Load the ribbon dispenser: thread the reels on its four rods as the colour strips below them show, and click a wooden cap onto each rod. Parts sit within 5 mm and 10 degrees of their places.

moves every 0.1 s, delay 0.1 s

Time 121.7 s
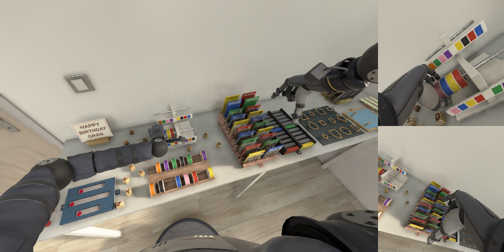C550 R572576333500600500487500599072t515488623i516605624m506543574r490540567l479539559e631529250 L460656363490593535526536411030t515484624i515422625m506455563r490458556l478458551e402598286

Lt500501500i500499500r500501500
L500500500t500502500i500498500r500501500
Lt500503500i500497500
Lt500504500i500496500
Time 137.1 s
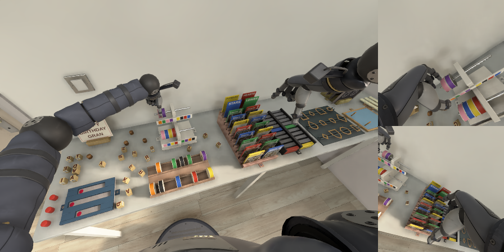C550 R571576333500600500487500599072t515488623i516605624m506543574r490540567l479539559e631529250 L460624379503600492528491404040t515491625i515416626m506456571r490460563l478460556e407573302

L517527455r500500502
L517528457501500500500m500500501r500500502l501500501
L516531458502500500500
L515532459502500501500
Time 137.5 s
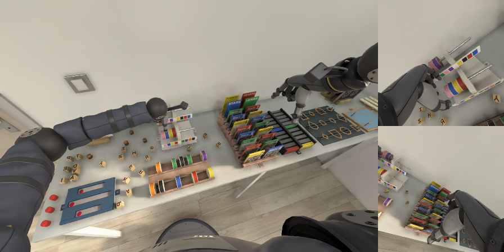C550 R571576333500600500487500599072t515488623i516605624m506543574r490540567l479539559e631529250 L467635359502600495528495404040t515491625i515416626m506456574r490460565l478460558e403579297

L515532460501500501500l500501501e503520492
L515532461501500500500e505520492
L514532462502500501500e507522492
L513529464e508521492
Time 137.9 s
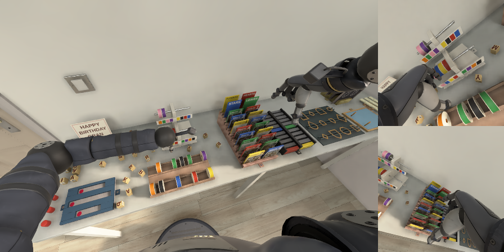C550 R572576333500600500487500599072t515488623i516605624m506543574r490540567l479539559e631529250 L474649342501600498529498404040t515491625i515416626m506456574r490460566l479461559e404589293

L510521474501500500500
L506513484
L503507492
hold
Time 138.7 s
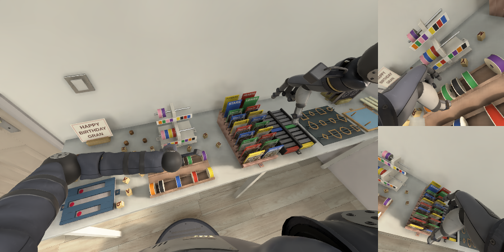C550 R572576333500600500487500599072t515488623i516605624m506543574r490540567l479539559e631529250 L479659329500600500529500404040t515491625i515416626m506456574r490460566l479461559e407597290

L498516499
L499519499
L500516499
L500512500t500497500i500503500e503502500
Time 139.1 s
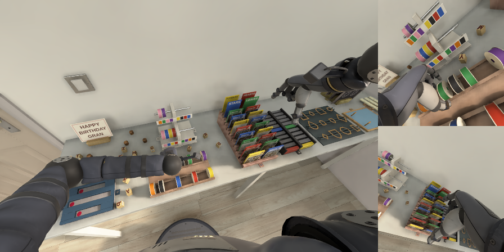C550 R572576333500600500487500599072t515488623i516605624m506543574r490540567l479539559e631529250 L478666329500600500529500404040t515491625i515416626m506456574r490460566l479461559e407600288

L500507500t500489500i500511500
L500502500
Lt500500499i500501500
L500501500t500496499i501504499m500500499r500500499l500500499
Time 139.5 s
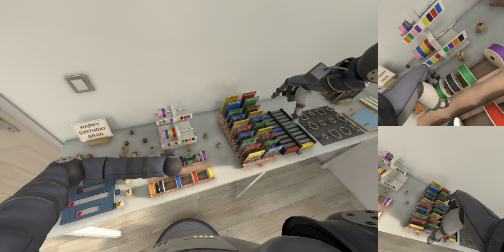C550 R572576333500600500487500599072t515488623i516605624m506543574r490540567l479539559e631529250 L478669329500600500529500404033t515487624i515421626m506456574r490460566l479461559e408600288

Lt500489499i501511498m500500497r500500497l501500498
L500499500t501483498i502516497m500500497l501500497
L500493500m500500497r500500497
L499485501t501481497i502518497m500500497r500500497l501500497
L498472502m500500497r500500497
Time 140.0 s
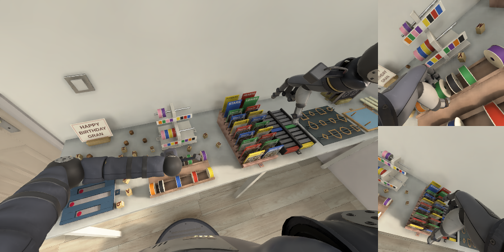C550 R572576333500600500487500599072t515488623i516605624m506543574r490540567l479539559e631529250 L478667329500600500529500404030t515485624i516423625m506456570r490460563l479461556e408600288

L494463505m500500497r500500497l500500498
L484466515499501500500m500500497r500500497l500500498e484478506
L473474525498501500500e479475503
L467481531498500500500t502482497m500500497r500499497l500499498e477477499
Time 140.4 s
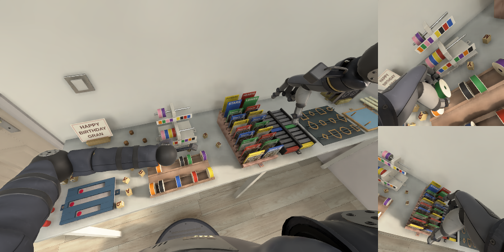C550 R571576333500600500487500599072t515488623i516605624m506543574r490540567l479539559e631529250 L473653334500600499528499404030t515485624i516423625m506456566r491460559l479461554e403593290

L465486534498500499500e478480496
L465487535498500499500e482482496
L467487537498500499500m500499498r499499499l500499499e486483498
L469487539498500500500e492485501
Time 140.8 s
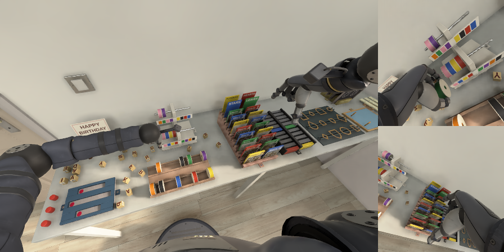C550 R572576333500600500487500599072t515488623i516605624m506543574r490540567l479539559e631529250 L458646349501600496528496404030t515485624i516423625m506456564r491459557l479460552e394584289

L471487541498500500500e497486504
L476487543498500499500r500498499l500499499e503487508
L481487545e511489513
L489488545499500500500
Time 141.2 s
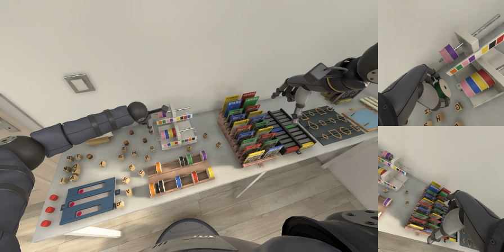C550 R572576333500600500487500599072t515488623i516605624m506543574r490540567l479539559e631529250 L446641367502600492528492404030t515485624i516423625m506455563r490458556l478459551e393578291

L496489542498499500500
L501492531
L503496519500500500500
L502498509
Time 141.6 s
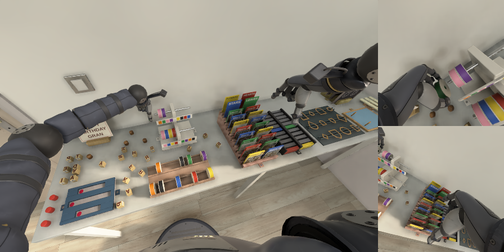C550 R571576332500600500487500599072t515488623i516605624m506543574r490540567l479539559e631529250 L444637383503599489528489405030t515485624i516423625m506455563r490457556l478458551e402575298

hold
hold
hold
L503502500
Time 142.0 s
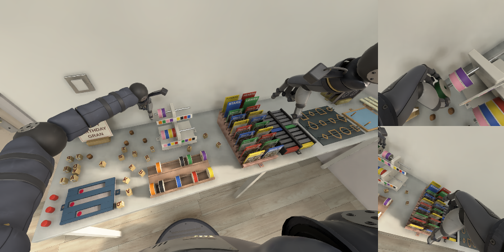C550 R572576333500600500487500599072t515488623i516605624m506543574r490540567l479539559e631529250 L445636385503599490528490405030t515485624i516423625m506455563r490457556l478458551e404575300

L507503501
L510502502
L512500503
L515500504
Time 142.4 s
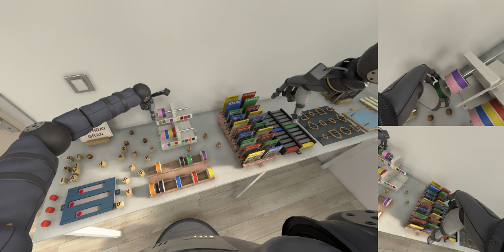C550 R572576333500600500487500599072t515488623i516605624m506543574r490540567l479539559e631529250 L448637385503599490528490405030t515485624i516423625m506455563r490457556l478458551e406575300

L519500505t502486498i501514498
L518500505t500495500i500505500
L513500504t500501500i500499500
L507500502t500502500i501498500
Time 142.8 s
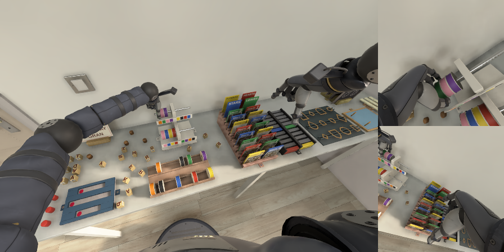C550 R571576333500600500487500599072t515488623i516605624m506543574r490540567l479539559e631529250 L455637387503599490528489405031t516485624i515423626m506455563r490457556l478458551e413576303

L502499501t500503500i500497500e501496501
L499492501t500504500i500496500
L498484501t500504500i500496500m500501503r500501502l500501502
L498476498i500496500m500501506r500501504l500501503
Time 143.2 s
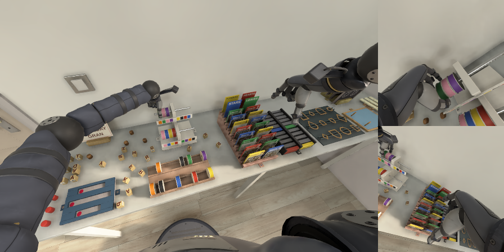C550 R572576332500600500487500599072t515488623i516605624m506543574r490540567l479539559e631529250 L456635388503599490528490405037t515489624i515419626m506455563r490457556l478458551e414574304

L495472492r500503505l501502506
L490482478501500500500m500500506r500502506l500501504
L486496463m500500506r500500504e462499482
L487506453501500500500m500500505r500499504l500500502e461502478
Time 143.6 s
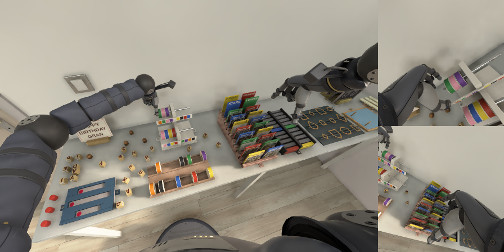C550 R571576332500600500487500599072t515488623i516605624m506543574r490540567l479539559e631529250 L453626381503600491528491405040t515491624i515416626m506456570r490460562l478460556e407571302

L491512449501500500500r500500502
L496516448501500501500r500500502
L500518449501500501500m500500501l501500502
L502520449r500500501e482511481
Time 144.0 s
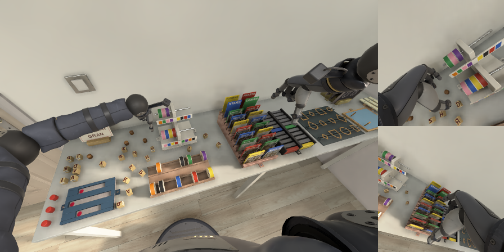C550 R572576333500600500487500599072t515488623i516605624m506543574r490540567l479539559e631529250 L450631359502600494528494404040t515491624i515416626m506456574r490459565l478460558e392574292

L503522449500500500500e484511482
L504522450501500500500l500501501e488513483
L504522451501500501500e491515484
L505523451501500501500e494516485
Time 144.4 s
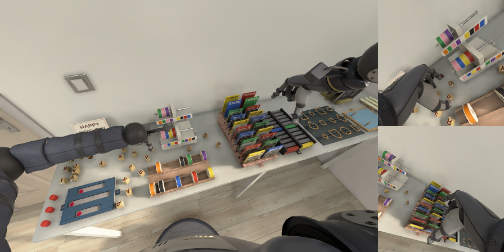C550 R572576333500600500487500599072t515488623i516605624m506543574r490540567l479539559e631529250 L452640337501600496529496404040t515491624i515416626m506456574r490459566l479461559e385579284

L507523451501500500500e496518485
L506523452501500500500e498519485
L506523452501500501500e500520486
L506522453501500501500e502520487
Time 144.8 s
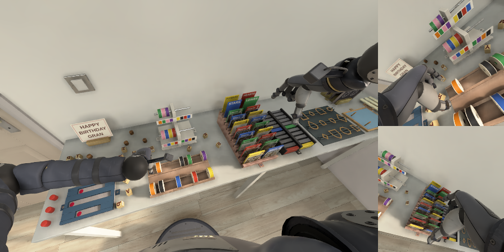C550 R572576333500600500487500599072t515488623i516605624m506543574r490540567l479539559e631529250 L454651316501600498529498404040t515491624i515416626m506456574r490459566l479461560e382587277

L505520457501500500500e503520487
L504515468e502515490
L502510480
L501505491
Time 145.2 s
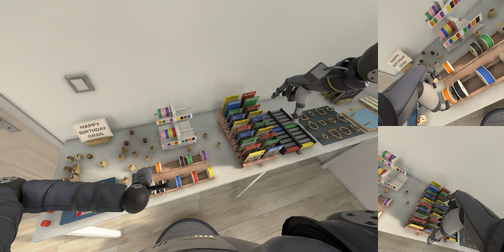C550 R571576333500600500487500599072t515488623i516605624m506543574r490540567l479539559e631529250 L456658299501600500529500404040t515491624i515416626m506456574r490459566l479461560e383595271

hold
hold
hold
hold
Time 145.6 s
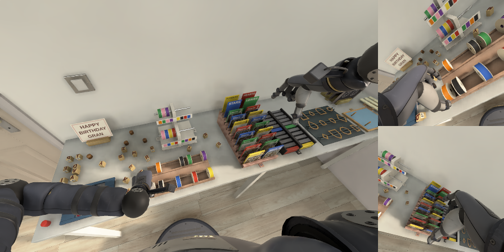C550 R572576333500600500487500599072t515488623i516605624m506543574r490540567l479539559e631529250 L456659298500600500529499404040t515491624i515416626m506456574r490459566l479461560e384596270

hold
hold
hold
hold
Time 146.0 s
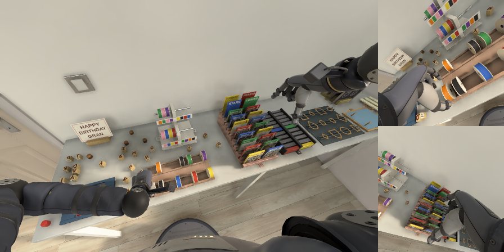C550 R572576333500600500487500599072t515488623i516605624m506543574r490540567l479539559e631529250 L456659298500600499529499404040t515491624i515416626m506456574r490459566l479461560e384596270

hold
hold
hold
hold
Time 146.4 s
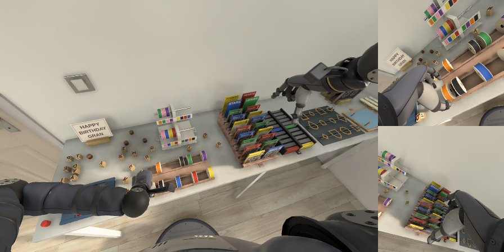C550 R572576333500600500487500599072t515488623i516605624m506543574r490540567l479539559e631529250 L456659298500600499529499404040t515491624i515416626m506456574r490459566l479461560e384596270

hold
hold
hold
hold
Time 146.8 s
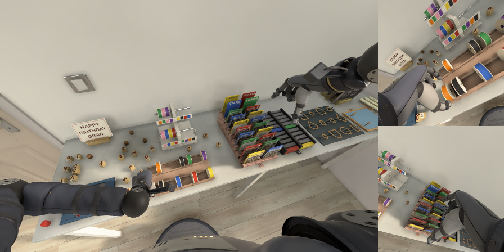C550 R572576333500600500487500599072t515488623i516605624m506543574r490540567l479539559e631529250 L456659298500600499529499404040t515491624i515416626m506456574r490459566l479461560e384596270

hold
hold
hold
hold
